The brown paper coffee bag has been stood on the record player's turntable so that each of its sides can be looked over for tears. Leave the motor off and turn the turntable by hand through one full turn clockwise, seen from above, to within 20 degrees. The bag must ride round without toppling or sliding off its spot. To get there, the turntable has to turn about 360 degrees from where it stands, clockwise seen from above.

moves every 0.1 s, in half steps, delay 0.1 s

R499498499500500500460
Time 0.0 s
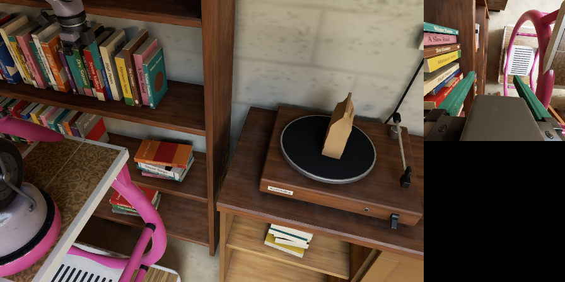C545 R415629446500600500471500404080e405499375

R511500491500498500460
R533502478501494499460
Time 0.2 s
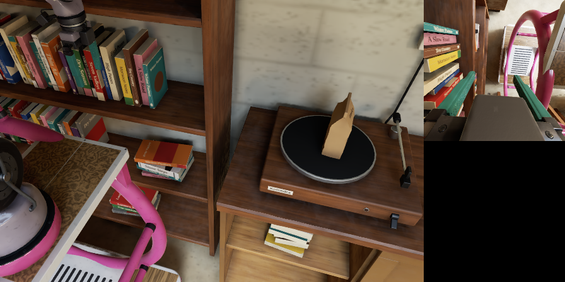C545 R415629446500600500472500404080e405499375

R556502464501490496460
R575502452503488494460
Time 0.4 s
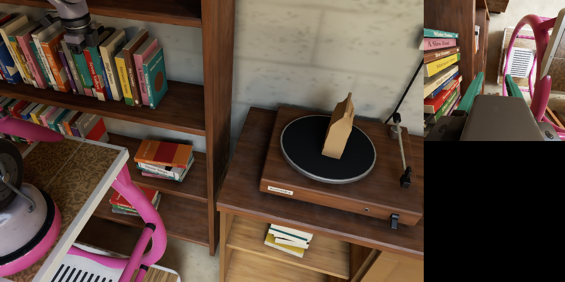C545 R420629443501600501474501403040e406499374

R585504444503486494462
R589506443503484494500
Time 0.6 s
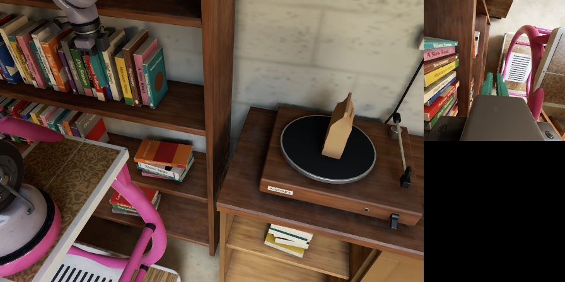C545 R429630437503600502479502402000e408498370

R590506447501484493500
R590506447501486493500
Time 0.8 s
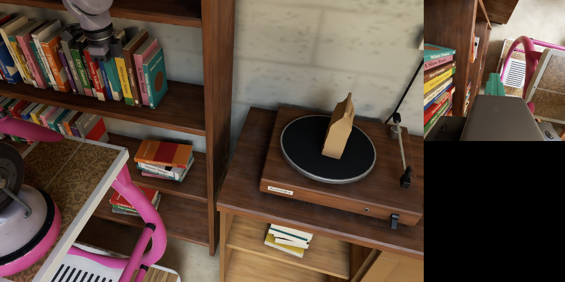C545 R439630431505600503485504401000e411497367

R590506447503484494500
R592508448503484494500
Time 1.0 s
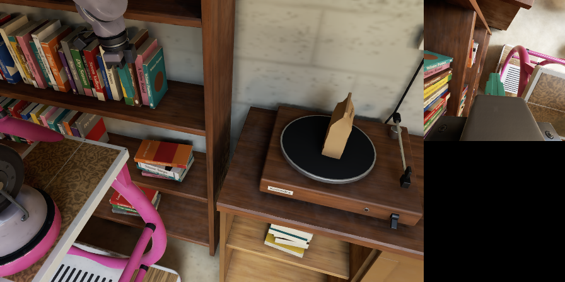C545 R449631426507600504491505400000e413497365

R592508451501484493500
R591508452501484493500
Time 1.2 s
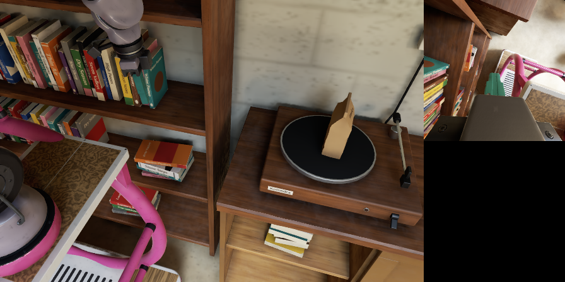C545 R460632420508599506498506400000e417497363

R591508452501484493500
R592508454502482491500
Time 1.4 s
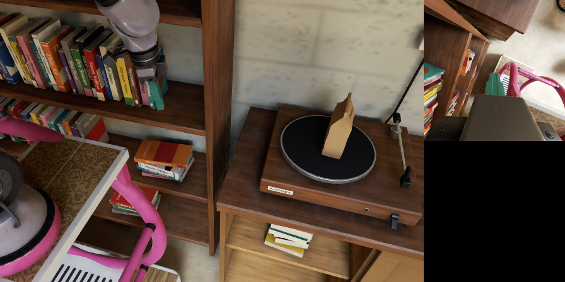C545 R470633415510599507504506400000e420497362

R595508456504482493500
R597510458503482494500
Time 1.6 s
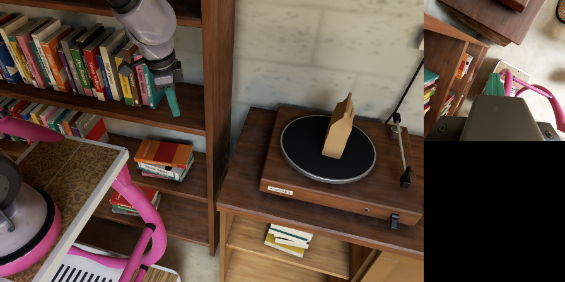C545 R480634410512599509511507401000e425498362

R595510459501482493500
R594510461502482491500
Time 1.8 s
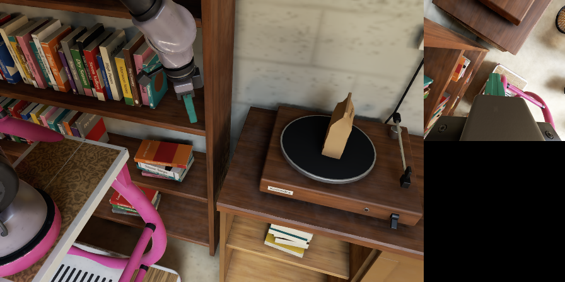C545 R491636406513599510518508402000e431499361

R594512463502480491500
R597512466502480491500
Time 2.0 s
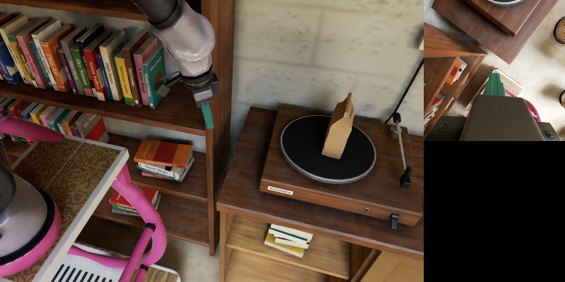C545 R502637401516598512525508404000e437501359

R597512469504480493500
R597512469505480491500e566528474
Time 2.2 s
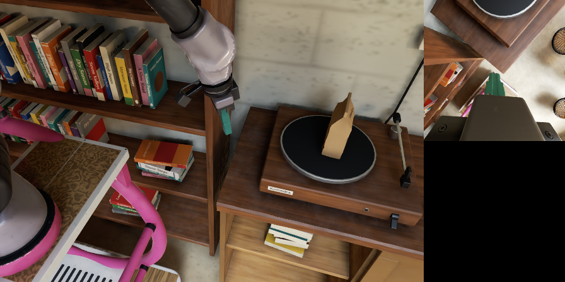C545 R513639398517597514533508406000e444503357

R599514470504480490500
R599516476502478491500
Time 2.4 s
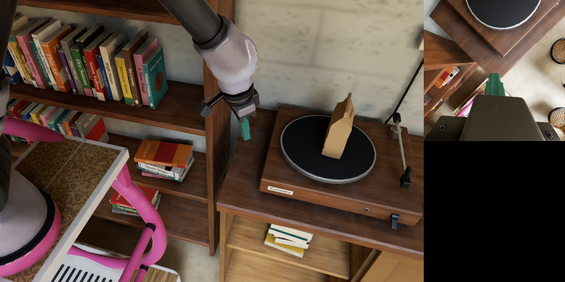C545 R524640395519597518540509409000e452506354

R599516479502478491500
R600516482504478490500
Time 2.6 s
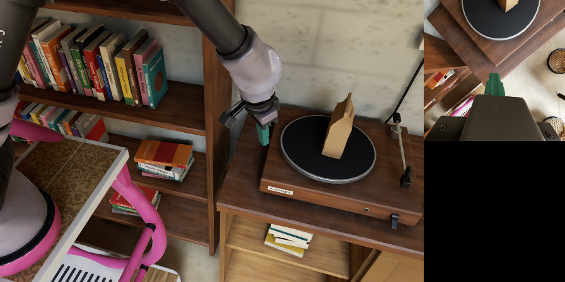C545 R535642392520596520548508413000e459510351

R600518487505476491500
R601520489505476491500
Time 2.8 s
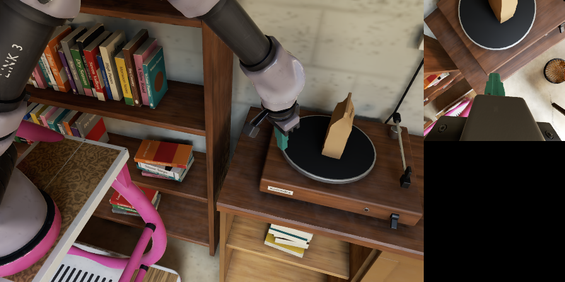C545 R546645391521595523556508418000e467515347

R600520493504476490500
R600520499504476490500
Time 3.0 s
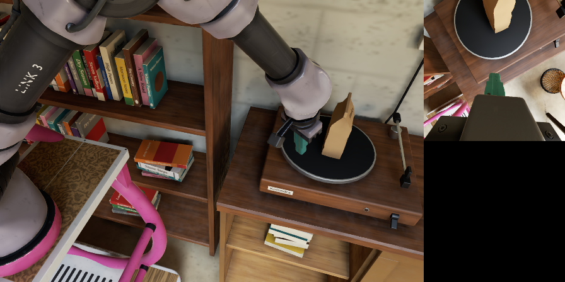C545 R558647390522594527564507423000e476522343

R599522503505476488500
R599522506505476488500
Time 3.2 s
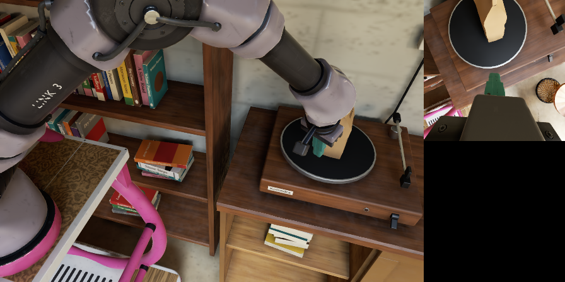C545 R569650390522593530571506430000e483529339

R598522513504474490500
R596526519504474490500
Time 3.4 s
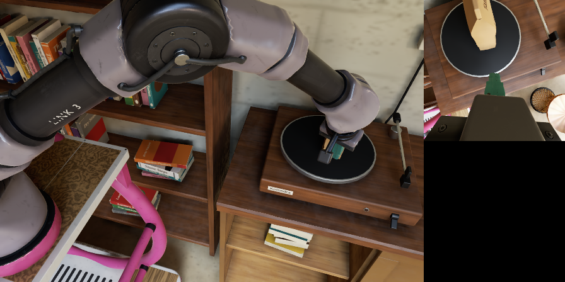C545 R580652391522592534578504437000e490538337

R585524519504476490500
R569518519504480490500
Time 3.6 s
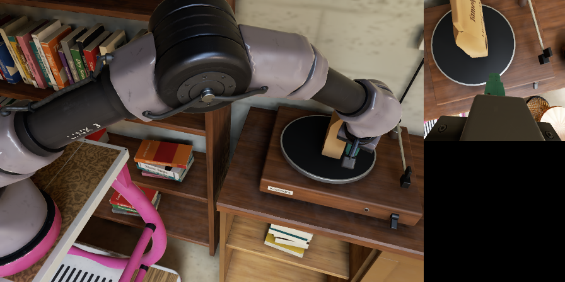C545 R591656393522590537584502445000e497549336

R543510515504488493500
R516504506
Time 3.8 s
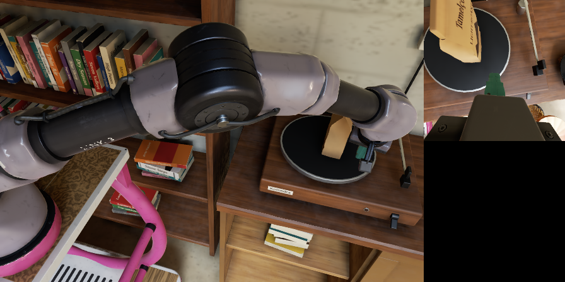C545 R598658395522589539587501451000e501558336

hold
hold
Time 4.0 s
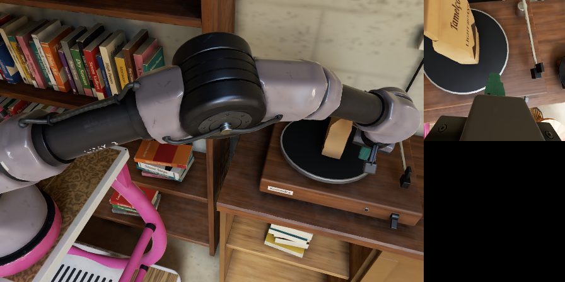C545 R599658395522589540588500452000e502561337

hold
hold
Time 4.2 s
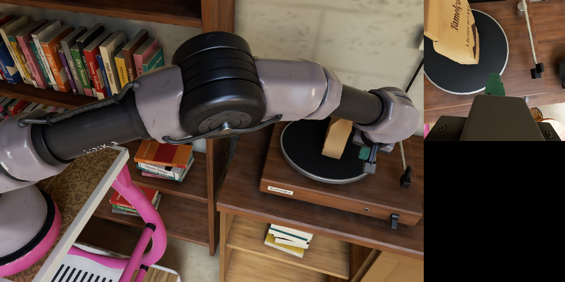C545 R599658395522589540588500452000e502561337

hold
R496494502
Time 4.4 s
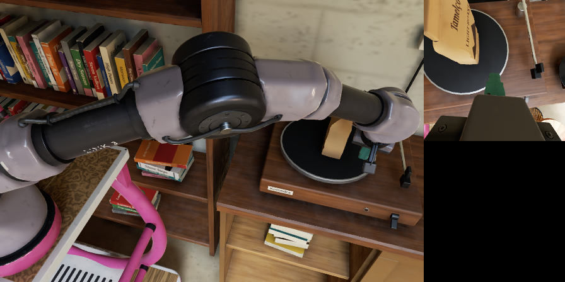C545 R599658395522589540587500452000e502561337

hold
hold
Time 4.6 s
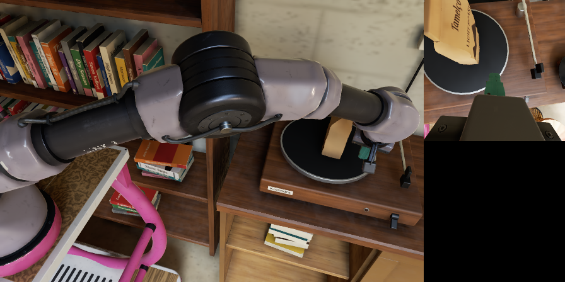C545 R598658395522589540587500452000e502561337

hold
R500512506
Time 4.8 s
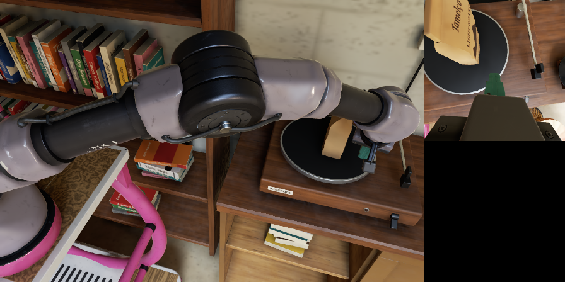C545 R598658395522589540587500452000e502561337

R505528510
R509546514
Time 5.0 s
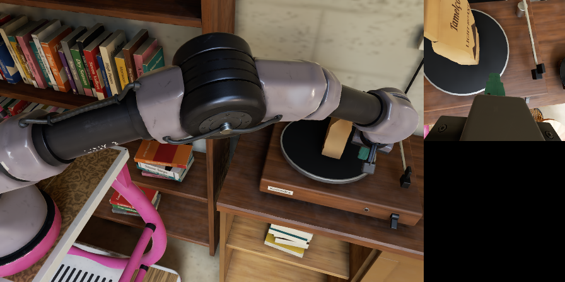C545 R599660396522589540587500452000e502562337

R512554513
R510554509
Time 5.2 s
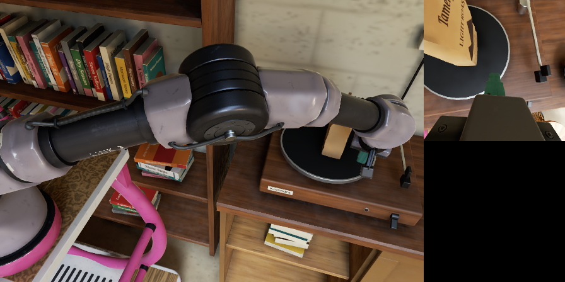C545 R600666398522589540588500452000e504566338

R507542504
R503528503
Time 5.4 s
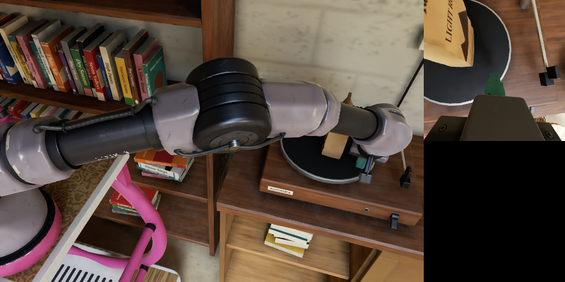C545 R601672398522589540587500452000e506572340

R499516501
R497512500
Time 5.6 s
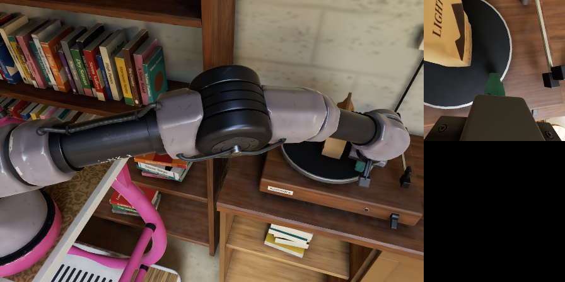C545 R602674398522589540588500452000e506575340

R496510499
R481506494500506500500
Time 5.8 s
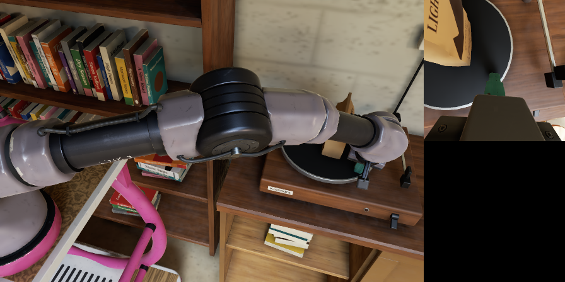C545 R602676399522589540587500452000e507576340

R460508485500512500500
R434508484499520501500
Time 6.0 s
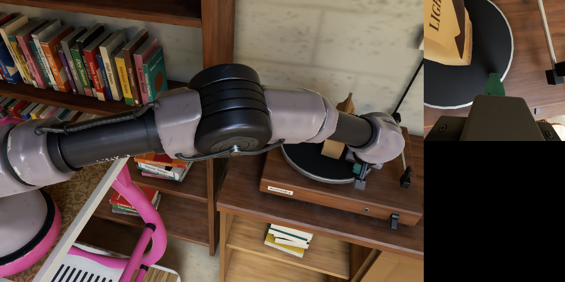C545 R600676397524589540586500449000e506574339

R413508487499526501500
R404508500499526501500
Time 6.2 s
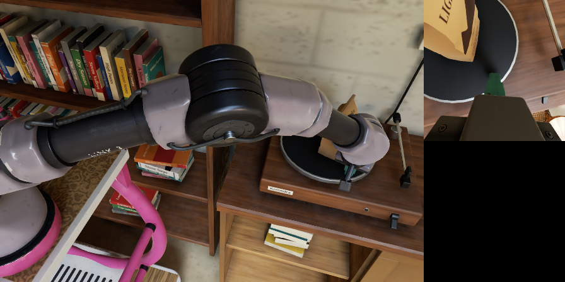C545 R592676395527589537581500442000e504566337

R403508513499528501500
R410508529500528503500
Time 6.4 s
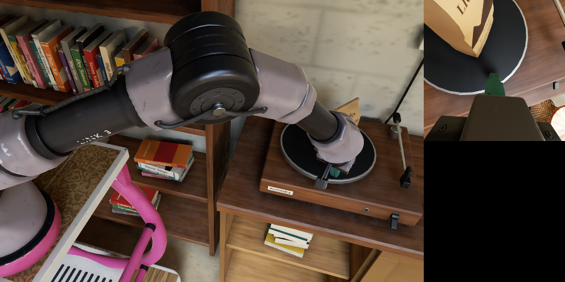C545 R582676396531589534575499434000e500556338

R415508542500528503500
R422508554499528501500
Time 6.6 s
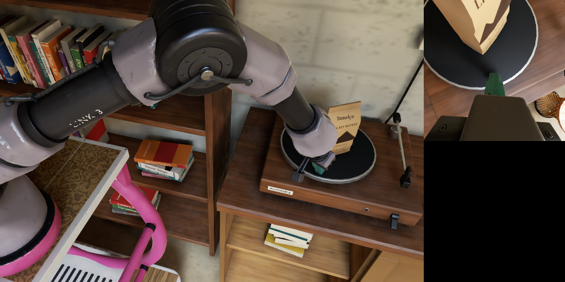C545 R573676399534589531567500426000e496548344

R431508565499528501500
R446508572499528501500
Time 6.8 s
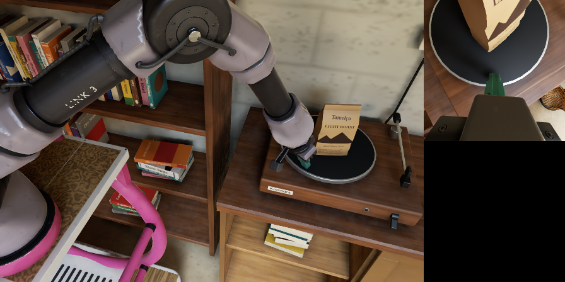C545 R565676405538588527559500419000e491543355

R456508579499528501500
R472506577499524501500
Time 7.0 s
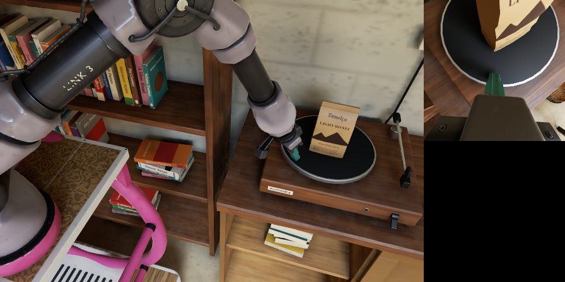C545 R560676413540588523550500413000e485541368

R483506568500520503500
R491506549499514501500
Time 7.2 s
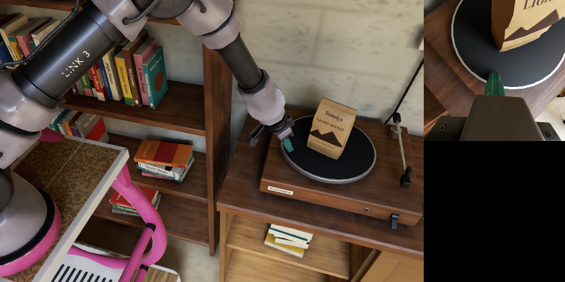C545 R557676421542589520543500410000e479541381

R495506533499510501500
R495506517
